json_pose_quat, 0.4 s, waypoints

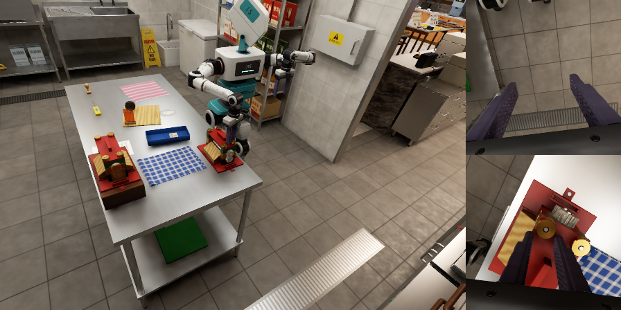R 560 -378 154, -1 -1 -100, 36 -93 0, 32. L 371 125 266, 0 0 -100, -1 100 0, 80. Base. Camera 1503 -1068 1005, -62 47 -63, 54 84 10
{"right": {"position": [0.560, -0.378, 0.154], "rotation": [0.002, 0.983, 0.185, -0.003], "gripper": 0.032}, "left": {"position": [0.371, 0.125, 0.266], "rotation": [0.002, 0.004, -1.000, 0.001], "gripper": 0.080}, "base": [0.000, 0.000, 0.000]}

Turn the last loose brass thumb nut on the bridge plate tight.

{"right": {"position": [0.597, -0.365, 0.153], "rotation": [0.001, 0.984, 0.177, -0.003]}, "left": {"position": [0.372, 0.125, 0.266], "rotation": [0.002, 0.000, -1.000, 0.002]}}
